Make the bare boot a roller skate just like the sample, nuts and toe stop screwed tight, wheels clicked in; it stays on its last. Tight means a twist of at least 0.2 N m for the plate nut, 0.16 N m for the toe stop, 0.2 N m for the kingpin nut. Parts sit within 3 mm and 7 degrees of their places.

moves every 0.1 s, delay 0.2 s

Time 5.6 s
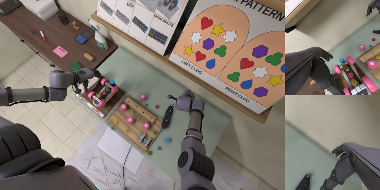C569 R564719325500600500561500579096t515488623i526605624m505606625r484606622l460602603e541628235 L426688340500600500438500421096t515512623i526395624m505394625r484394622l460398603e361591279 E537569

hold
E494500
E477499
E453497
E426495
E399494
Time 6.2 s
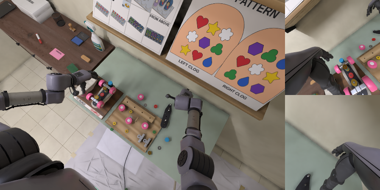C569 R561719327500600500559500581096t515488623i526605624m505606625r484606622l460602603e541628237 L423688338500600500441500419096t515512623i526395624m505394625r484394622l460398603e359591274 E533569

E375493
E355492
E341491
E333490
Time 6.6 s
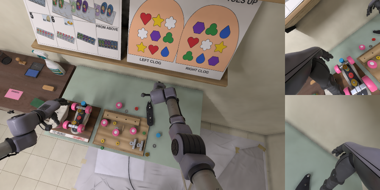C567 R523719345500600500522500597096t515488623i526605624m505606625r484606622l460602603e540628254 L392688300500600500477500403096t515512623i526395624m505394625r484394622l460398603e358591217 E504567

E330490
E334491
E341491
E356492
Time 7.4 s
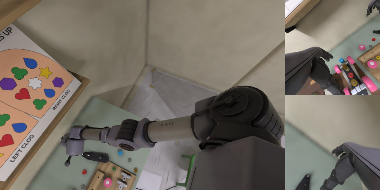C563 R395721279500600500409500542096t515488623i526605624m505606625r484606622l460602603e487629276 L411689141500600500591500458096t515512623i526395624m505394625r484394622l460398603e485593090 E429563

hold
hold
hold
hold
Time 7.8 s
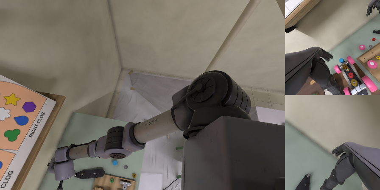C562 R389722252500600500402500519096t515488623i526605624m505606625r484606622l460602603e480630272 L438690122500600500598500480096t515512623i526395624m505394625r484394622l460398603e522594091 E420562

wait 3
E510501
E530502
E557504
E586505
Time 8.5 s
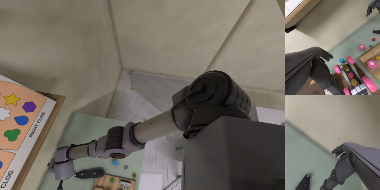C562 R389722252500600500402500519096t515488623i526605624m505606625r484606622l460602603e480630272 L438690122500600500598500480096t515512623i526395624m505394625r484394622l460398603e522594091 E422562

E613507
E634508
E652509
E664510
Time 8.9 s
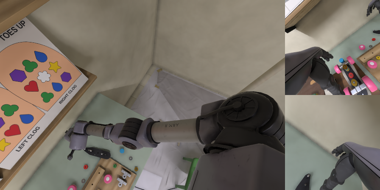C563 R400720283500600500413500549096t515488623i526605624m505606625r484606622l460602603e492629273 L405689144500600500587500450096t515512623i526395624m505394625r484394622l460398603e475592088 E448564

E668510
E668510
E662510
E649509
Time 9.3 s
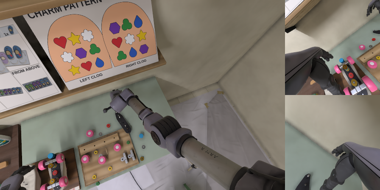C565 R457718337500600500464500593096t515488623i526605624m505606625r484606622l460602603e522626272 L373686226500600500536500407096t515512623i526395624m505394625r484394622l460398603e392590139 E489566

E629508
E605506
E578504
E547503
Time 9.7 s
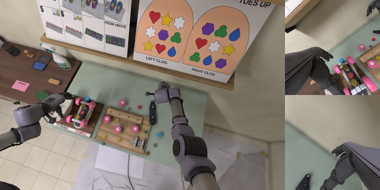C568 R530719343500600500529500596096t515488623i526605624m505606625r484606622l460602603e541628252 L396688307500600500471500404096t515512623i526395624m505394625r484394622l460398603e357591227 E524568

hold
hold
hold
hold
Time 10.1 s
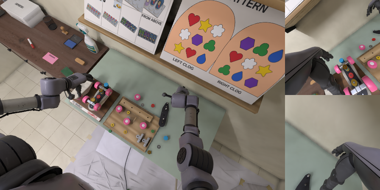C569 R557720329500600500555500584096t515488623i526605624m505606625r484606622l460602603e541628238 L418688333500600500445500416096t515512623i526395624m505394625r484394622l460398603e358592267 E533569

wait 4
Lr501516501l501505502
Lr504544492l506528506
Lr505562465l512557490
Lr503548448l511557461
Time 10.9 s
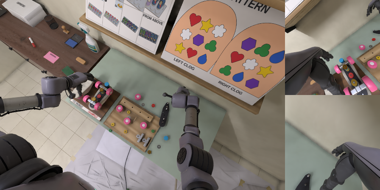C569 R557719330500600500555500584096t515488623i526605624m505606625r484606622l460602603e541628239 L418688334500600500445500417096t515512623i526395624m505394625r486413622l462407607e357591268 E533569

Lr501522457l506533454
Ll501507470
Lr500500492l499499489
Lt500499500i500501500m500501500r500499496l500500495
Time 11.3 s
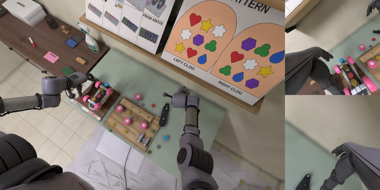C569 R557719330500600500555500584096t515488623i526605624m505606625r484606622l460602603e541628239 L418688334500600500445500417096t515512623i526395624m505394625r489461570l473463565e357591268 E533569

R505502496501502500500 L503500500500501500500t500496501i500504501m500504500
R512505491502504500500 L507500500500502500500t500493501i499507501m500508500
R521509482503507500500 L513500498500503500500t500491501i499509501m500510500
R528510477504510500500 L518500498499505500500t500489501i499510500m500511500
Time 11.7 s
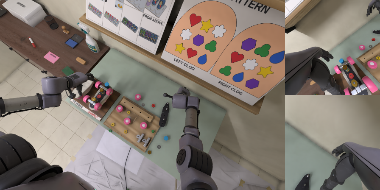C569 R560721327500600501558499582096t515488623i526605624m505606625r484606622l460602603e541631235 L420688334500600500443500418095t515508624i525399625m505398625r489460566l473463560e358594266 E533569

R533510468506512499500 L523500497499507500500t500489500i499510500m500511500
R535507464507512497500 L528500497499508499500t500489500i499510500m500511500
R535503459507510495500 L531500497499509499500t500489500i499510500m500511500
R534495458507508492500 L534500498499510500500t500489500i499511500m500511500
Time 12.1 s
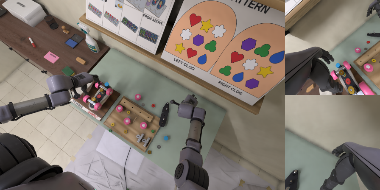C569 R574724314502600509570492570096t515488623i526605624m505606625r484606622l460602603e540642220 L430688333501600499436499423068t515495624i524412626m505412625r489460566l473463560e362607261 E533569

R530487457507506490500 L536500497499511500500t500489500i499510500m500510500
R525480459508504489500 L534500497499510500500t500497500i500504500m500505500
R520472460508503487500 L535500497499510499500t500498500i500504500m500503500
R515467463506501485500 L535501496499510499500
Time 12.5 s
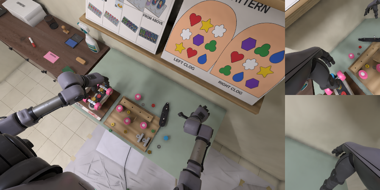C569 R587719297517597520574474562096t515488623i526605624m505606625r484606622l460602603e535650198 L444688332501600497425499434044t515483625i523424626m505424625r489460566l473463560e374625256 E533569

R511461467505500484500 L535501498499510500500t500490499i499507499m500505499r500500498l500500499
R508457470505499484500 L535501497499510500500t500498500i500500499m500501500r500499500l500499500
R504454473505498484500 L535501497499510500500t500499500i500499500r500500501
R502454476504497483500 L534502497499510500500r500500501l500500501
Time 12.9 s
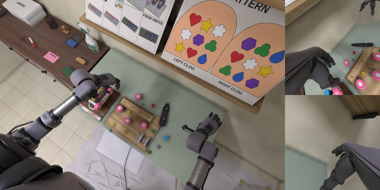C569 R592701282538588528566453559096t515488623i526605624m505606625r484606622l460602603e528653179 L460688330501600495416498446035t515478624i523429625m505427625r489460565l473462559e392640254 E533569

R500453479503498483500 L534502498499510499500
R498452480503498483500 L534502498499510499500
R497451480502498483500 L534503498499510500500
R497451481502499484500 L535503497498510500500
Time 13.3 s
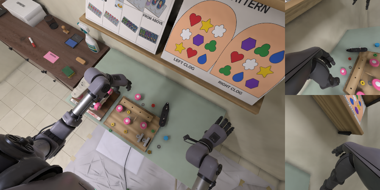C569 R593680272557575534550435558096t515488623i526605624m505606625r484606622l460602603e521652166 L475689328501600493408498460040t515480624i523426626m505426625r489460566l473462560e411648254 E533569

R496451482502499483500 L533503497499509500500
R496451482501500483500 L529503498499508500500
R496456483500500485500 L524502498499507500500
R496461486500500487500 L520501499500506500500
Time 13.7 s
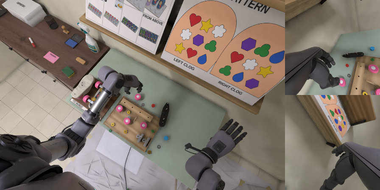C569 R592658263574557536531424557096t515488623i526605624m505606625r484606622l460602603e515649156 L490691326500600491403498474040t515480624i523426626m505426625r489460566l473462560e430652256 E533569

R497470489500501490500 L515501498500504500500
R499481493501501493500 L510501499499503500500
R499490497501500496500 L505500500
R500496499
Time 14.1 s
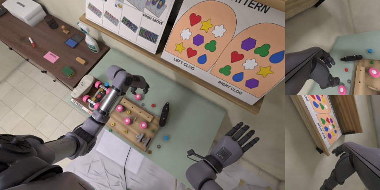C569 R591644259582546536519420557096t515488623i526605624m505606625r484606622l460602603e512647152 L496691326499600490402497480040t515480624i523426626m505426625r489460566l473462560e438651257 E533569

hold
hold
hold
R500502500 L500503500
R500507500e499507501 L500508500e500507500
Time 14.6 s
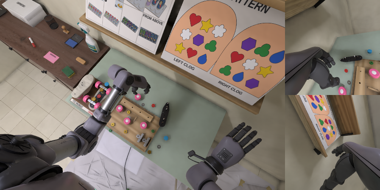C569 R591643259582544536518420557096t515488623i526605624m505606625r484606622l460602603e512647152 L497691326499599490402497481040t515480624i523426626m505426625r489460566l473462560e438651257 E533569

R500514500e499515500 L500513500e500515500
R500519500e499520500 L500518500e500520500
R500522500e498520501 L500522500e500520499
R500525500e497520501 L500525500e500521499
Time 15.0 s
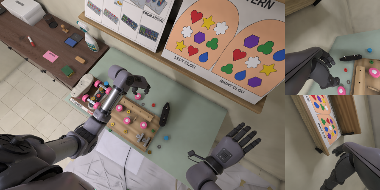C569 R593644259582544536519420557096t515488623i526605624m505606625r484606622l460602603e514647153 L499692326499599490402497481040t515480624i523426626m505426625r489460566l473462560e441652258 E533569

R500524499e497520501 L500524500e500520499
R500522500e498520500 L500522500e500520499
R500518500e500520500 L500518500e500520500
R500519500e500520500 L500519500e500520500
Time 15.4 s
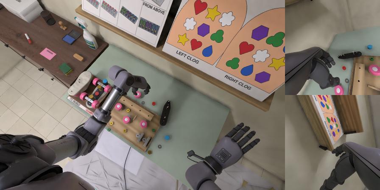C569 R590647261583544535519420557096t515488623i526605624m505606625r484606622l460602603e508649155 L497695329499599490402497482040t515480624i523426626m505426625r489460566l473462560e437653261 E533569

R500520500e500520500 L500520500e500520500
R500519500e500520500 L500519500e500520500
R500519500e500520500 L500519500e500520500
R500519500e500520500 L500519500e500520500
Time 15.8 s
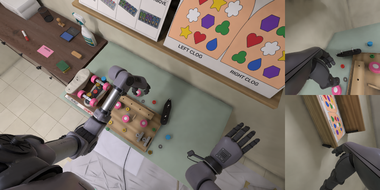C569 R591648260582544536518420557096t515488623i526605624m505606625r484606622l460602603e511650154 L497696327499599490402497481040t515480624i523426626m505426625r489460566l473462560e439654258 E533569

R500521500e500520500 L500520500e500520500
R500520500e500520500 L500520500e500520500
R500519500e500520500 L500520500e500520500
R500519500e500520500 L500520500e500520500
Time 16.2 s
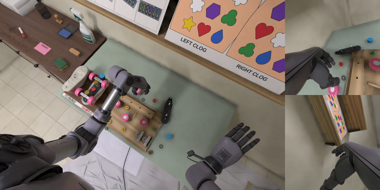C569 R590646260582544536518420557096t515488623i526605624m505606625r484606622l460602603e509648154 L495694327499599490402497481040t515480624i523426626m505426625r489460566l473462560e437652258 E533569

R500519500e500520500 L500519500e500520500
R500515500e502520499 L500515500e500520500
R500510500e504517499 L500509500e500516500
hold
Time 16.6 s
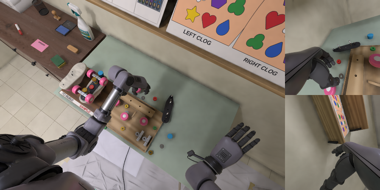C569 R591646260582544537518420557096t515488623i526605624m505606625r484606622l460602603e513650153 L497695326499600490402497480040t515480624i523426626m505426625r489460566l473462560e439654257 E533569

hold
L500501501
hold
hold
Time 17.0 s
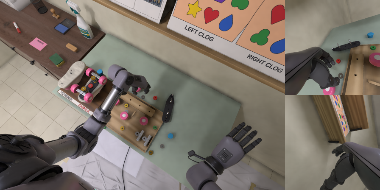C569 R594642260582544537518420557096t515488623i526605624m505606625r484606622l460602603e516646153 L499690327499600490402497480040t515480624i523426626m505426625r489460566l473462560e441651257 E533569

B501500498
B504497488
R501500500 B510493472
B517488455
B521486444
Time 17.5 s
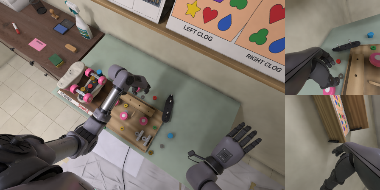C569 R593643260582544536519420557096t515488623i526605624m505606625r484606622l460602603e515647153 L499691328499599490402497481040t515481624i523426626m505426625r489460566l473462560e443651260 E533569

B521485441
B519486445
B515489457
B510493474
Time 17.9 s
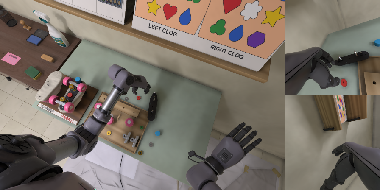C569 R599643257583544533520420556096t515488623i526605624m505606625r484606622l460602603e516647153 L508691329499600490401497485040t515480624i523426626m505426625r489460566l473462560e449651263 E533569

hold
hold
hold
hold
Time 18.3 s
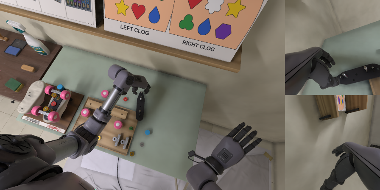C568 R590642263582544537518420557096t515488623i526605624m505606625r484606622l460602603e512647156 L496691330499599490402497480040t515480624i523426626m505426625r489460566l473462560e438651260 E533569

hold
L500501500500502500500
L500503500500505500500
L501505500500509499500
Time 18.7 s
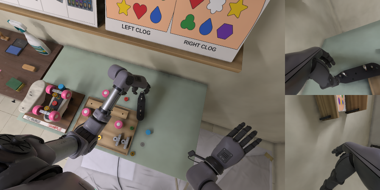C568 R590642263582544537518420557096t515488623i526605624m505606625r484606622l460602603e512647156 L496691330499599490402497480040t515481624i523426626m505426625r489460566l473462560e438651261 E533569

L502506501500511499500
L501507501500512499500
L501507500500511498500
L501505500500509499500
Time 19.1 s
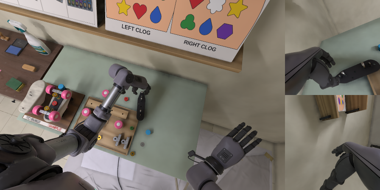C568 R590642263582544537518420557096t515488623i526605624m505606625r484606622l460602603e512647156 L496693330499600490400498494040t515480624i523426626m505426625r489460566l473462560e439650265 E533569

L501503500500506500500
hold
hold
hold
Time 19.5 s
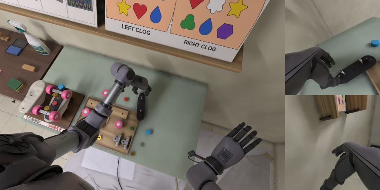C568 R591642263582544537518420557096t515488623i526605624m505606625r484606622l460602603e512647156 L497695330499600490400500506040t515480624i523426626m505426625r489460566l473462560e439649267 E533569

L500507501t500496500i500504500m500503500
L500515501500501500500t500494500i499506500m500505500
L500521501m500505500
L500524501t500495499i500503499m500502499l500500499
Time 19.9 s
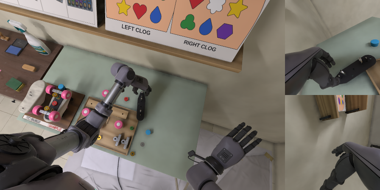C568 R590642263582544537518420557096t515488623i526605624m505606625r484606622l460602603e512647156 L497697330499599490400500506036t515479624i523428626m505427625r489460566l473462560e440649267 E533569

L500522500t501486497i499507498m500506498r500500497l500500497
L500517500t500501500i500499500m500501500r500501500l500500499
L500508500501500501500t500503501i500498501r500500501l500500501
L500502500
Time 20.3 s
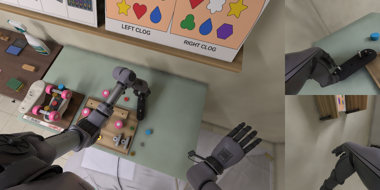C568 R590642263582544537518420557096t515488623i526605624m505606625r484606622l460602603e512647156 L497707330499599490400500507019t516468623i522435624m505433624r489460565l473462558e441649268 E533569

L500500500500500500500l500500501
Lt500501500
L500500500
Lt500498500i500503500m500501500
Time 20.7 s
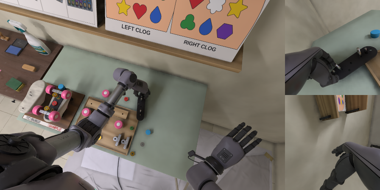C568 R590642263582544537518420557096t515488623i526605624m505606625r484606622l460602603e512647156 L496708331498600490400499507027t515474624i522431626m505432625r489460566l473462560e441649268 E533569

L500502499t500497500
L500504500501499500500t501486497i499507498m500506498r500500498l500500498
L500505500t500499500i500502500m500502500r500500499l500500499
L500505499t500494498i500504499m500503499
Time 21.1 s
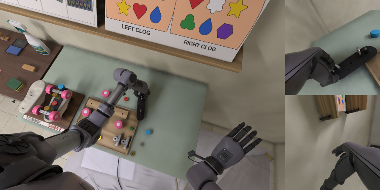C568 R590642263582544537518420557096t515488623i526605624m505606625r484606622l460602603e512647156 L497709331498600491400499507020t515470624i522435625m505434625r489460566l473462559e441649267 E533569

L500504500t499505501i500498500m500499501r500500501l500500501
L500503500i500499500
L500503500m500499501
L500504500t500502501i500499501
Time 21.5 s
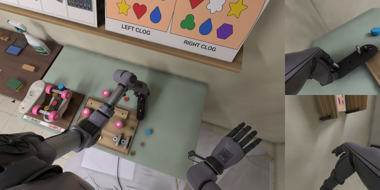C568 R590642263582544537518420557096t515488623i526605624m505606625r484606622l460602603e512647156 L497711330498600491400499506018t515469624i522436625m505435625r489460566l473462559e442649267 E533569

L500504500
L500500500
L499500499
Lt499501500
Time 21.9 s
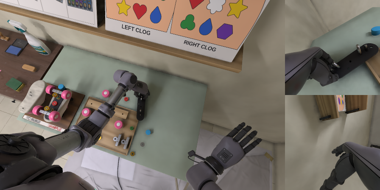C568 R590642263582544537518420557096t515488623i526605624m505606625r484606622l460602603e512647156 L497711331498600491400499506021t515471624i522435625m505435625r489460566l473462559e442649267 E533569

Lt500501500
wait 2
Lt500499500i500502500m500501500
Lt500495500i499506500m500505500
hold
Lt500495500i499506500m500505500
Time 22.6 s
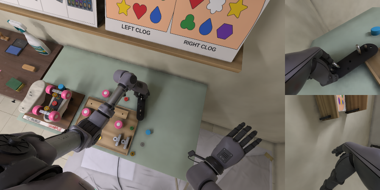C568 R590642263582544537518420557096t515488623i526605624m505606625r484606622l460602603e512647156 L496711330498600491400499506020t515470624i522436626m505436625r489460566l473462559e441649267 E533569

Lt500495500i499506500m500505500
Lt500495500i500502499m500505500
Lt500495500i500501499m500505500
Lt500500499m500503500
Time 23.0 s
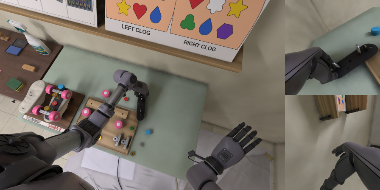C568 R590642263582544537518420557096t515488623i526605624m505606625r484606622l460602603e512647156 L497711330498600491400499506008t515465625i521442626m505442625r489460566l473462559e442649267 E533569

Lt501490497i499508498m500504498r500500499l500500499
Lt502481492i499513496m500508495r500500497l500500497
Lt502479492i499513496m500509495
Lt502481493i499511496m500508496r500500497
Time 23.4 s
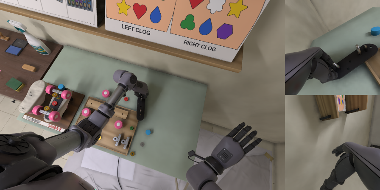C568 R590642263582544537518420557096t515488623i526605624m505606625r484606622l460602603e512647156 L496711330498600491400499506005t515463624i521444625m505444625r489460566l473462559e441649267 E533569

Lt502481493m500508496r500500497l500500498
Li499511496l500500498
Lt503480492m500509495r500500497l500500498
Li499512495r500499497l500499498
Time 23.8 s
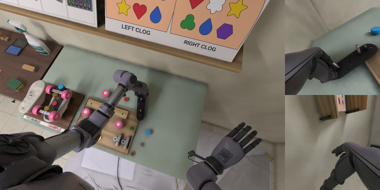C568 R590642263582544537518420557096t515488623i526605624m505606625r484606622l460602603e512647156 L496711330498600491400499506003t515462624i521444626m505445625r489460561l473462555e441649267 E533569

Lt503479491l500499498
Lr500499497l500499498
Lt503478491i499513495m500510495r500499498l500499498
L500495500r500499498
